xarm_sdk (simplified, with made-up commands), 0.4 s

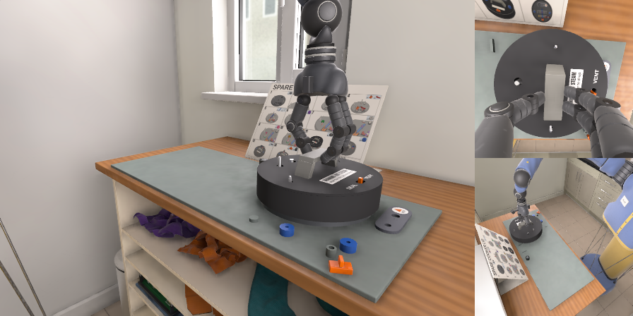R 786 -239 123, 2 -5 -100, 31 -95 5, 29, tips 0 -26 176, 15 25 178, -15 26 178. Base. Camera 362 -701 278, 43 86 -27, 89 -45 -1
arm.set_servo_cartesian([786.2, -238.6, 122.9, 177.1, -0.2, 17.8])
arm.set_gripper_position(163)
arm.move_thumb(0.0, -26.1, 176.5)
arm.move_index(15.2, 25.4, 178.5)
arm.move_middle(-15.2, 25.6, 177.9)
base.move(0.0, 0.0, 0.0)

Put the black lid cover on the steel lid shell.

arm.set_servo_cartesian([785.9, -238.9, 123.1, 177.2, -0.2, 17.8])
arm.set_gripper_position(224)
arm.move_thumb(0.0, -32.7, 176.9)
arm.move_index(15.2, 31.8, 178.7)
arm.move_middle(-15.2, 31.9, 178.2)
